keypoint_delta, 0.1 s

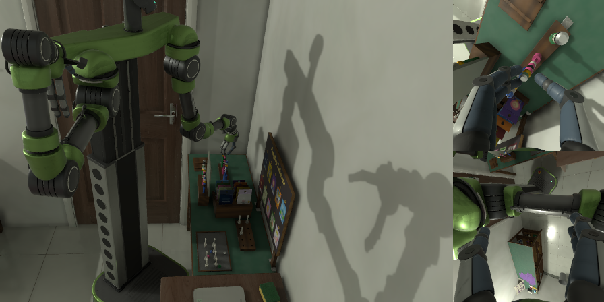R -393 462 909, 1 90 43, 8 42 -90, 126, tips 0 -75 146, 12 74 147, -12 74 147. L 120 1279 1848, -18 97 -15, 75 24 61, 19, tips 0 19 145, 12 -18 147, -12 -18 146. Base. Camera 2165, 5 56 82, 100 -9 0

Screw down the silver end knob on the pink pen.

R500500500500500500500500500 L500500500504501503498499497t500500500i500500500m500500500 B500500500
